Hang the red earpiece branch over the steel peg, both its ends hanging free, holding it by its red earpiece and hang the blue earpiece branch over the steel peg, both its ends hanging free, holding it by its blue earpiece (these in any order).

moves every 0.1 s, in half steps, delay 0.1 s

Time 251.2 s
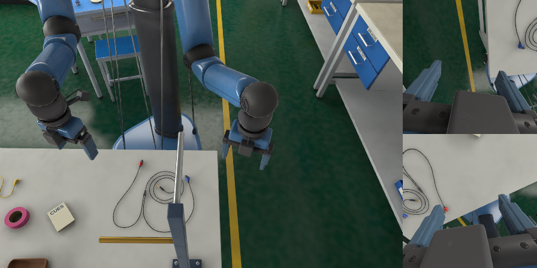C552 R416655351500600500406500533094e399611427 L532656344500600500406500533094e502623413

hold
B499503502
B496509508
B492518515
B488526521
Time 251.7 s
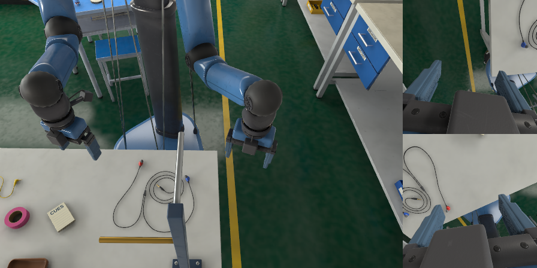C552 R420656350501600500405501532094e401611427 L536655345501600500405501532094e504623414

B485532525
B483536528
L504500501 B483537530
B484535529
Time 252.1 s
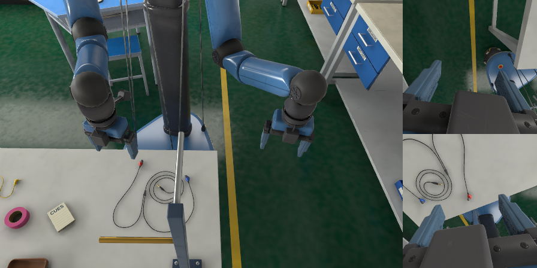C552 R448656351500600500403500524094e420611425 L564656355500600500403500524094e523623420

B486530525
B489524520
B492516514
B496508506
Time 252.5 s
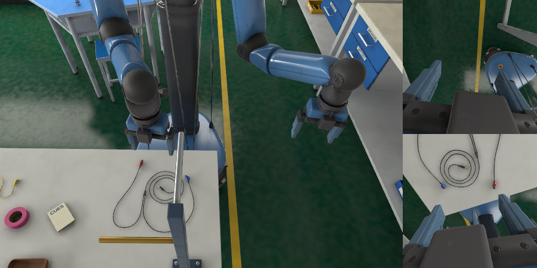C552 R471655353500600500401500517094e439611425 L586656365500600500401500517094e543623428

hold
hold
hold
hold
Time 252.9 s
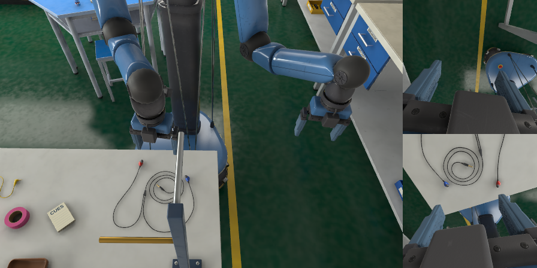C552 R472656353500600500401500517094e442611426 L587656366500600500401500517094e546623429

hold
hold
hold
hold
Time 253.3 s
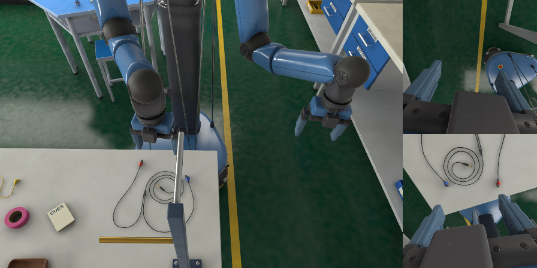C552 R472655353500600500401500517094e442611425 L588656366500600500401500517094e545623429

hold
R490512506500500500460 L458510493500494500460
R483522511500502500460 L418522488500488500460
R477526513500502500460 L401528485500486500460
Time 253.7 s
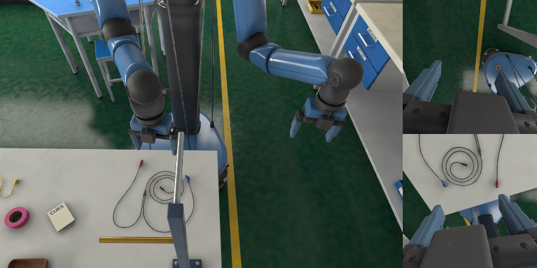C552 R471658354500600500401500517094e441612426 L581658365500600500401500514092e544623430

R477526513 L401526486500484500460
R477528513 L401526485500484500461
R477528513500502500460 L403526486500486500500
R480528512500502500463 L406526486499486502500
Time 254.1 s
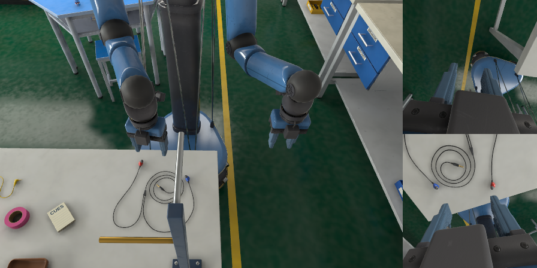C552 R466664357500600500402500518061e438615430 L559663361501600500400501502036e535626434

R480526512500502500500 L406528486499486502500
R479526514 L404526485499486502500
R477526513 L404526485499486502500
R477528513500502500500 L403526486500484500500
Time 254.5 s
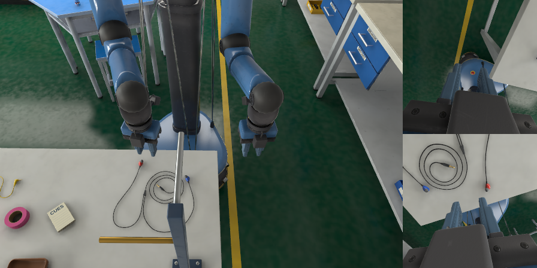C552 R461670359500600500402500519031e435618434 L538669358501600500400501491031e530626436

R478526511 L403526486502484501500
R479526514500502500500 L404526485499486502500
R479526514 L405526483499486502500
R479528514 L405526483499486502500
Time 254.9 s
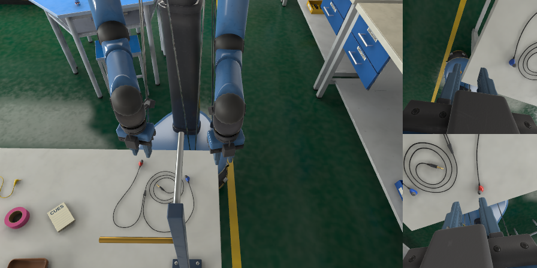C552 R456676362500600500402500520031e433620438 L517676355501600500402501480031e525626434

R478528511500502500500 L404524485499486502500
R477526513 L402524484499486502500
R480524512 L410524486499486502500
R489514508 L446514491
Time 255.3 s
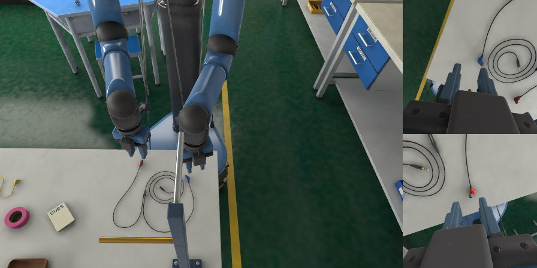C552 R452682365500600500402500521031e430622441 L496681351501600500405501469031e519624429

R496504503 L481504497
hold
R502500501
L503498499
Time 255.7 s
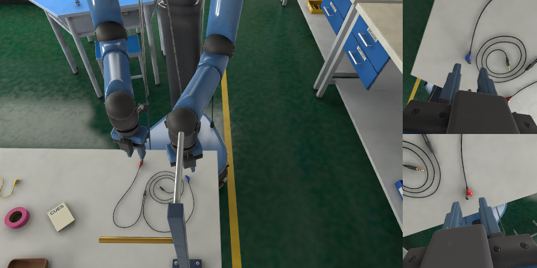C552 R451683365500600500402500521031e430622442 L491683351500600500406500467031e517623426

hold
L501498498
hold
hold
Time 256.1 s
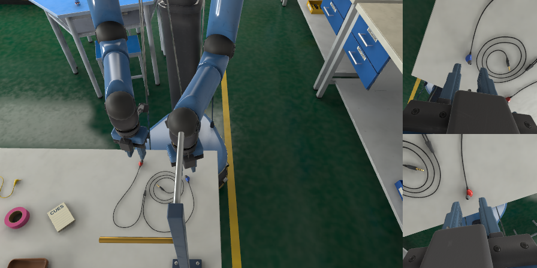C552 R451683365500600500402500521031e430622442 L491683350500600500406500467031e517623426

hold
R504532502500488500500 L503532504500504500500
R503562504499478502500 L502564505500508500500
R501556503499484502500 L503558504
R500534500498494499500 L500534500500502500500
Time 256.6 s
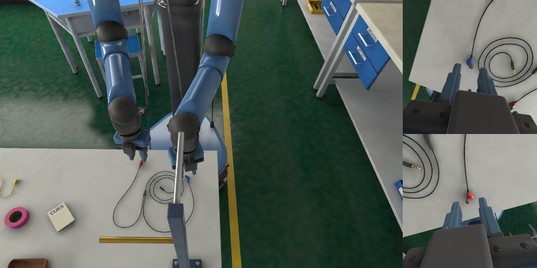C552 R451690366500600500401499513031e430622442 L492690351500600500405500470031e517623426

R500524500 L500524500
R501520503 L499520502
R502512501 L499512502
hold
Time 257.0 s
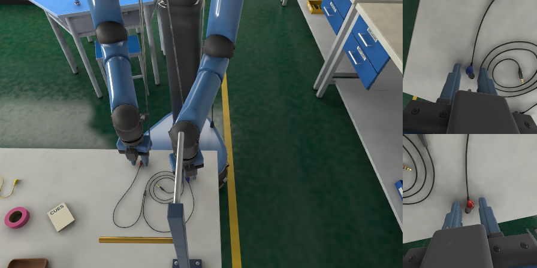C552 R451697366500600500401500511031e430622442 L492696351500600500404500471031e517623426

hold
R500498500500500500496 L502498501500500500496
hold
L500500500
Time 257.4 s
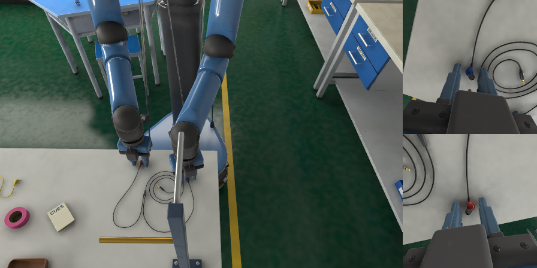C552 R451697366500600500401500511031e430622441 L492697351500600500404500471031e517623426

hold
L500500500500500500496
R500500500500500500496
L500498500500500500496
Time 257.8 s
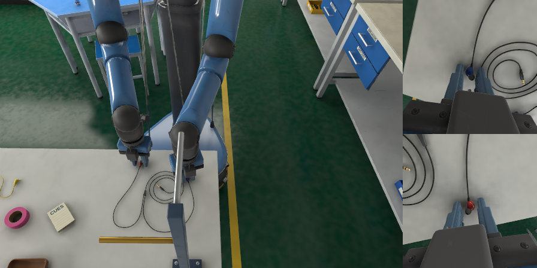C552 R451697366500600500401500511023e430622441 L492697351500600500404500471023e517623425

R500500500500500500496
L500500500500500500496
R500498500500500500496
L500500500500500500496
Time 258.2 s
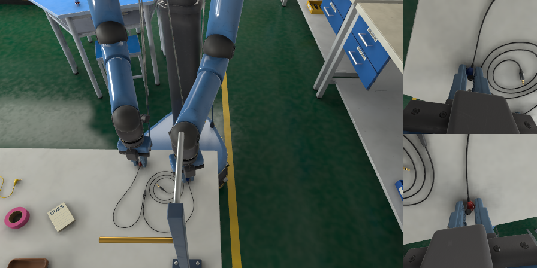C552 R451697366500600500401500511016e430622441 L492697351500600500404500471015e517623425

R500500500500500500496
hold
L500500500500500500497
R500500500500500500496 L499500502500500500497
L499500502500500500497
L500500500500500500497
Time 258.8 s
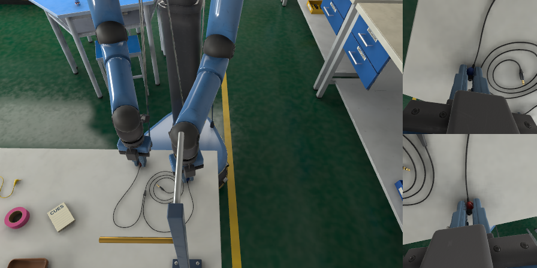C552 R451697366500600500401500511013e430622441 L492697351500600500404500471013e517623425

L500500500500500500497
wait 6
R500466500494498499500 L500468500496504500500
R499432497488494498500 L499432497488508501500
R500410496481490497500 L498408495480514503500
R501398494477488497500 L497400494476518503497
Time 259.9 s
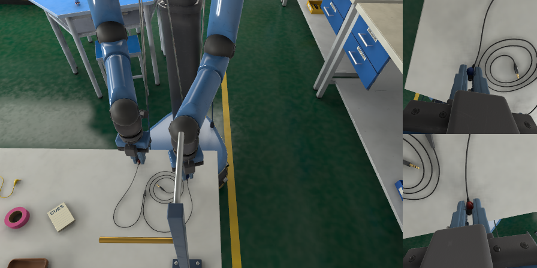C552 R451690365501600495400501508013e429623445 L492690350500600496404499473013e517624429

R500394491475488496500 L496396491474518502500
R500394487475488496500 L493394487472518501500
R501394482475486496500 L492394482471518503500
R502394479473486495500 L488394480473518504500
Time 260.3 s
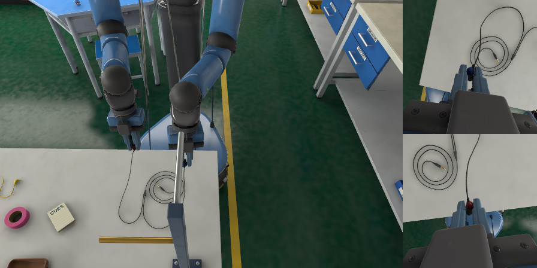C552 R451667363505597477400505499013e427626452 L491667349496597477401493487013e519626436

R502394476473488495500 L486392479474518502500
R502394476473488495500 L485392478474518502500
R501392473473486495500 L482394474473518504500
R500394470474486497500 L481396472473518504500
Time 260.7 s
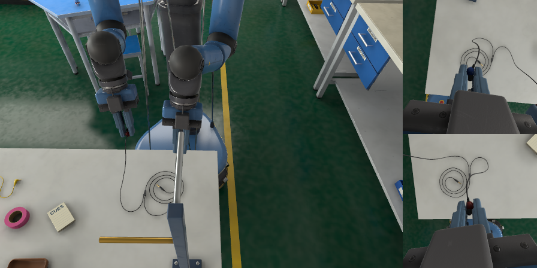C552 R452644358512590459401508487013e427626452 L488643344490590458401490503013e519626436

R501394469474488497500 L479396471474518502500
R502398467473488495500 L478396470474516502500
R501396464473488495500 L476396469473516504500
R499396463475488496500 L474396468473518504500
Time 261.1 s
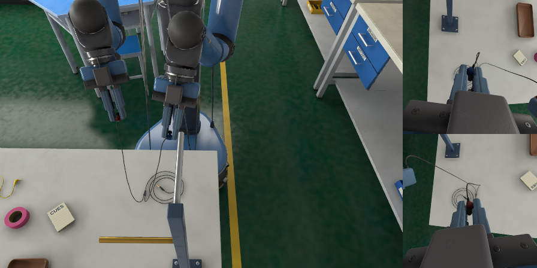C552 R452620351520580443403507476013e427624446 L483620338481580443402490518013e516624429

R502398462475488496500 L472398467474518502500
R501398460473488495500 L472398464474518502500
R499398459473488495500 L468398462473518504500
R499400459475486496500 L468400462473516504500
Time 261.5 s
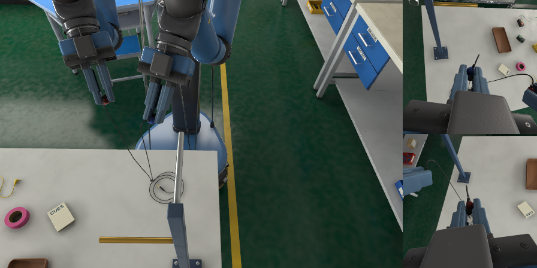C552 R452598343528567431406505466013e427619435 L477598331471567432406493533013e513619419

R501402455475486496500 L466402461474516502500
R500408457476490494500 L468408462476516503500
R500442475486494497500 L480444478485510503500
R499480493 L495482493
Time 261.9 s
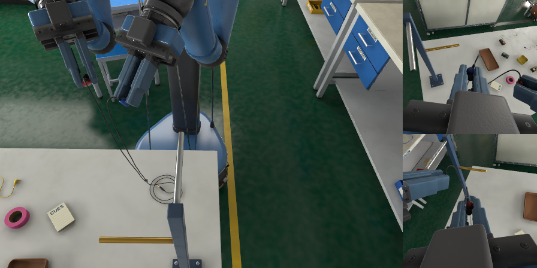C552 R452576334537552423410501457013e426612423 L470576322461552424411499545013e508612408

hold
R501500503498500499500 L503498504
R501500503
hold
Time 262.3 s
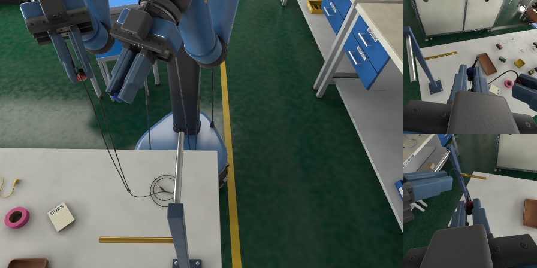C552 R452574333538550422410500456013e426611422 L469574321460550424412500547013e508611407

hold
hold
hold
hold
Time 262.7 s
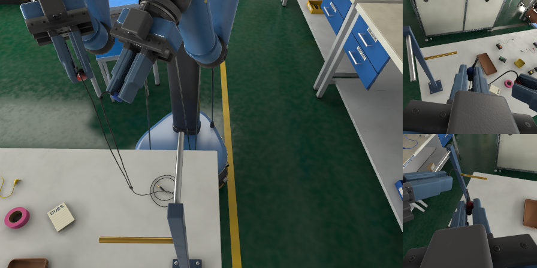C552 R452574333539550422410500456013e426612422 L469574321460550424411500547013e508611407

hold
R508490456500504500500 L505488457500504500500
R517478414500508500500 L512478414500508500500
R530474398502510501500 L525476398500510500500
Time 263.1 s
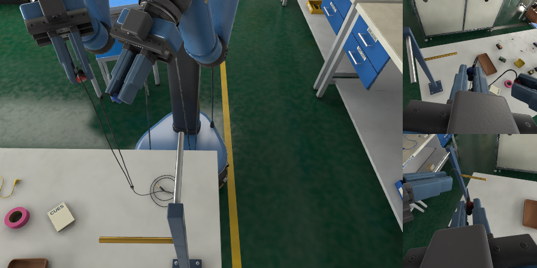C552 R453573329538550422410500457013e426610420 L470573318459550424412500547013e509610404

R541476402500510500500 L537478402500510500500
R560474419500512500500 L556474421500512500500
R577472441499512502500 L573470444497512501500
R592472468497512501500 L588472468497512501500
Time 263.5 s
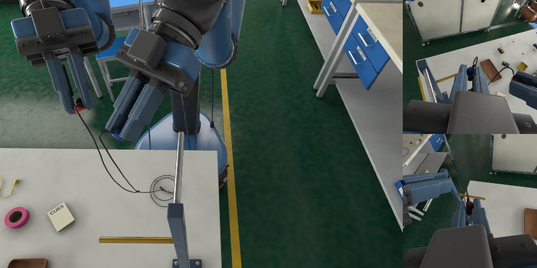C552 R461568308532551420407501464013e433598408 L477568297453551428416500555013e515599391

R601476486498512499500 L596476486499512502500
R605480495498512499500 L600480495500510500500
R606486498500512500500 L599488497500510500500
R602500496500512500500 L598502496500512500500
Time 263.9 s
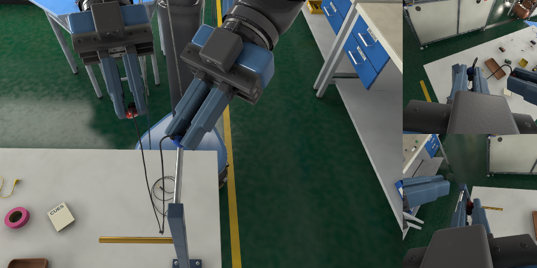C552 R482563303524550417404500472013e448590405 L498563292447550432421500562013e528594385

R600514495500512500500 L598516496500512500500
R597532497498512499500 L593530496500512500500
R590546501497512501500 L587544499500512500500
R578564503499512502500 L575562504500512500500
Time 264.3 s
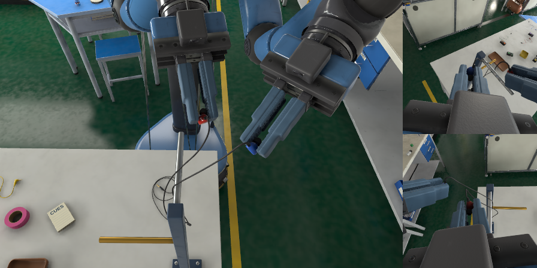C552 R505566302516551415402500481013e462583408 L519566291441550437427500569013e542592385

R563576505500512500500 L562578506500510500500
R546588507501510498500 L546590504500510500500
R531598505500508500500 L531596505501508498500
R514598503500506500500 L513596505501506498500
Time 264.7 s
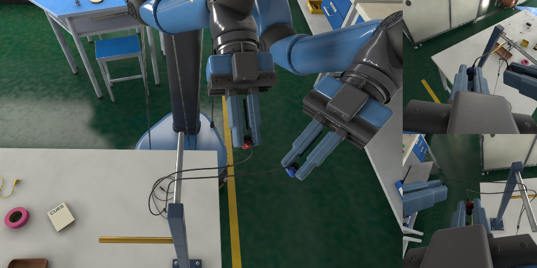C552 R519583303508551414400500490013e469583412 L533583292435550442434500575013e550596390

R498594504500506500500 L499592502500506500500
R487590502500506500500 L487590502500506500500
R481584501 L481586501500504500500
R474576502500502500500 L475576500
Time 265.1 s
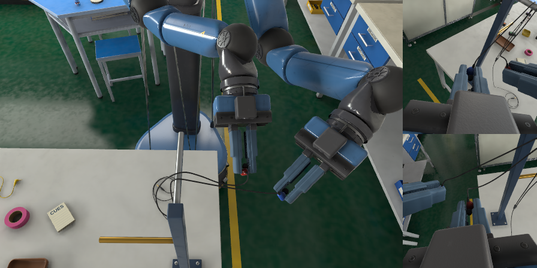C552 R520604303504550414400500495013e469587415 L534604293432550446438500578013e549601395

R469568504500502500500 L470568502501502498500
R462558502 L462556502
R454548500 L453548502
R449542502 L449542502
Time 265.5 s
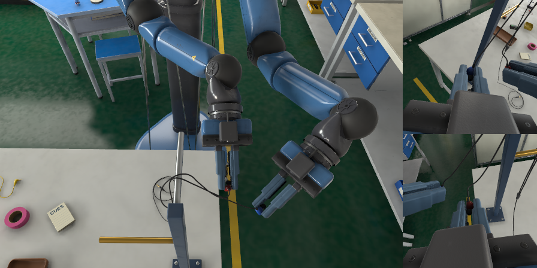C552 R514619303503550414400500497013e464594418 L528619293432551447439500579013e545605399

R449536502 L451534503
R468520501 L470520502
hold
hold
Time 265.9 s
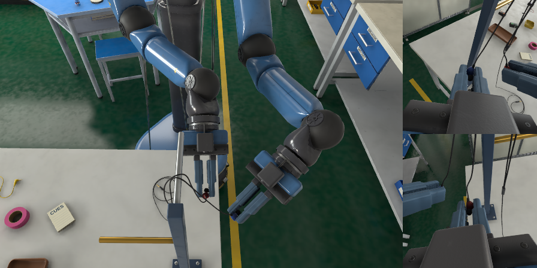C552 R504627304503550414400500496013e458601421 L518627293432551447439500579013e540608401

hold
hold
hold
R499498502 L499496502
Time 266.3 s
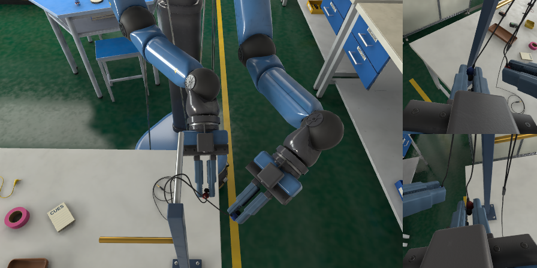C552 R505627304503550414400499496013e458601421 L518627293432551447439500579013e540608401

hold
hold
hold
hold
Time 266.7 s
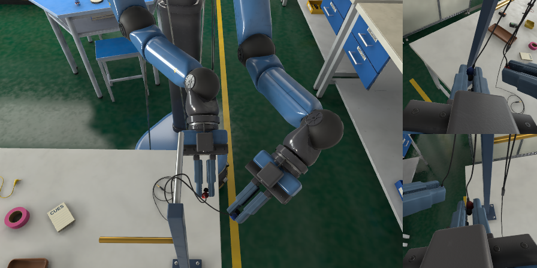C552 R504627304503550414400500497013e458601421 L518626293432551447439500579013e540608401

L500500500
hold
hold
R500498500500500500518 L500498500499500502519
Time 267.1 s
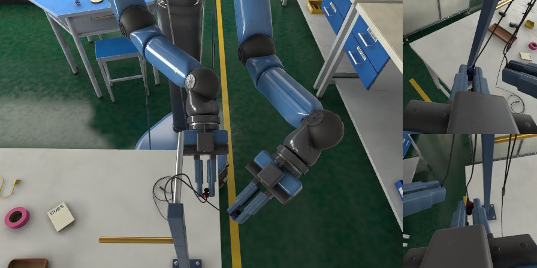C552 R504627304503550414400500496013e458601421 L518627293432551447439500579013e540608401

hold
L500500500500500500500
hold
hold
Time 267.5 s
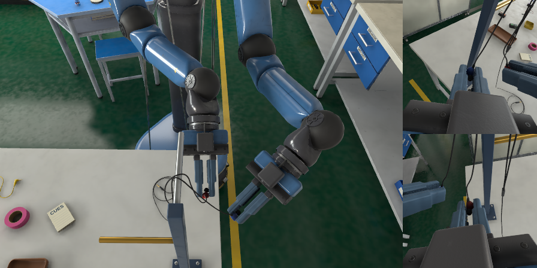C552 R504627304503550414400500497013e458601420 L518627293432550447439500579020e540608401

R499500502
L501498503
R498500529 L516498525
R495500568500500500539 L540500556500500500538
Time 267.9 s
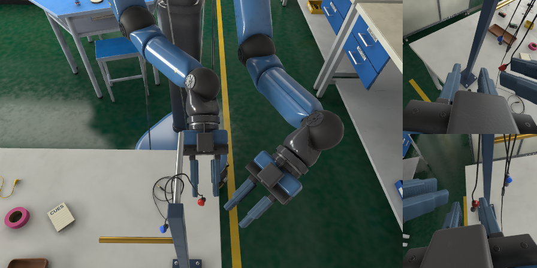C552 R504627304503550414400500497031e458601421 L518626293432550447439500579032e540608401

R495500597 L556500578
R495496606 L560498587
R494498608 L562498588
R493500605 L563500586
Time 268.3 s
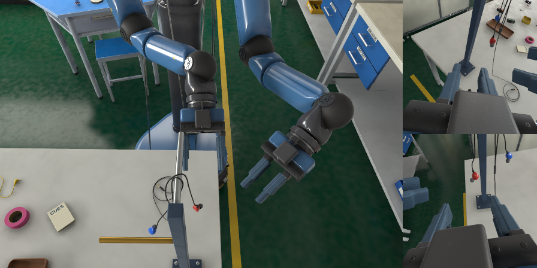C552 R503627322503551414400500496070e453613434 L529627308432550447439500579034e543615412

R495502572 L543502559
R497502528 L517502523
hold
hold
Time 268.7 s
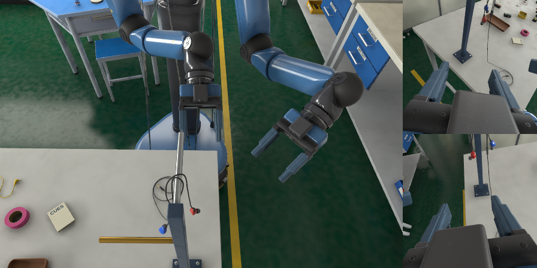C552 R502626338503550414400500496070e449619445 L538626321432550447439500579070e545619421

R501500498
hold
hold
R502498505 L500498504
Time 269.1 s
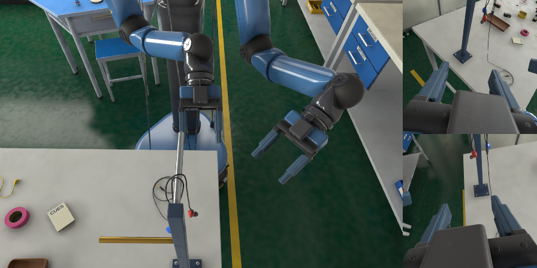C552 R502627337503551414400500497070e449619445 L538627320432550447439500579070e545619420

hold
hold
hold
hold
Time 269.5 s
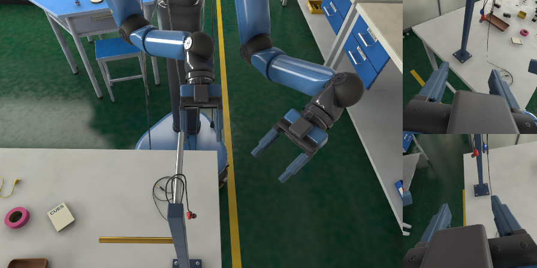C552 R503627338503551414400500497070e449619445 L538627321432550447439500579070e545619421

L500498500
hold
hold
hold
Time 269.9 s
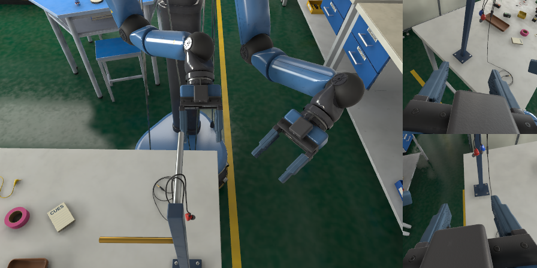C552 R503627338503551414400500497070e449619445 L538627320432550447439500579070e545619420

hold
hold
hold
hold
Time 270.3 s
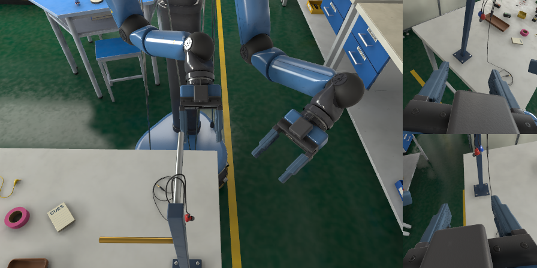C552 R502627338503551414400500497070e449619445 L538627320432550447439500579070e545619420

hold
hold
hold
hold
